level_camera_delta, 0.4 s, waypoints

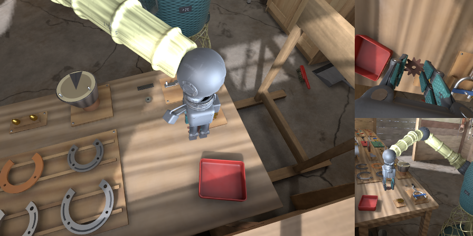R 31 497 234, 0 100 1, -18 -1 98, 41. Base. Camera 1452, -4 88 47, 100 4 0

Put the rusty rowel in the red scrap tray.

R557514379498505500490
